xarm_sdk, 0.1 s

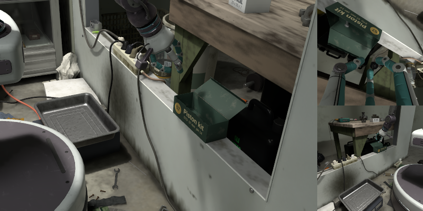R 516 -15 439, 56 -2 -83, 2 100 -1, 27, tips 0 -20 123, 17 10 123, -17 10 123. Camera 32 -799 840, 43 76 -49, 88 -46 5
arm.set_servo_cartesian([515.7, -15.3, 439.3, -179.4, 34.3, 179.0])
arm.set_gripper_position(191)
arm.move_thumb(0.0, -20.1, 123.2)
arm.move_index(17.4, 10.0, 122.8)
arm.move_middle(-17.4, 10.0, 122.8)

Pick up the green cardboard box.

arm.set_servo_cartesian([515.5, -16.2, 415.7, -179.6, 34.3, 178.9])
arm.move_thumb(0.0, -20.3, 123.3)
arm.move_index(17.8, 10.0, 122.9)
arm.move_middle(-17.8, 10.0, 122.9)
